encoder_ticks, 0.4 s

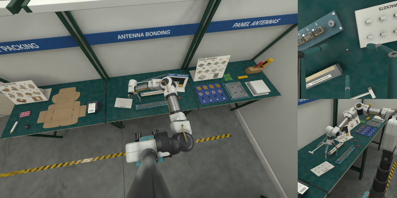R joints 92 5 -122 83 95 -58 42, 582 60 62, 0 0 -100, 83 56 0, 128, tips 0 -69 200, 61 35 200, -61 36 200. Torso joints 458. Base. Camera 40 -13 1160, 41 -6 -91, -16 -99 0
3089,2108,655,2994,3133,1388,2528,128,0,-69,200,61,35,200,-61,36,200,458,0,0,2048

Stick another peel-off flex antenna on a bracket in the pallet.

3089,2108,655,2994,3133,1389,2527,92,0,-50,200,44,25,200,-45,26,200,458,0,0,2048
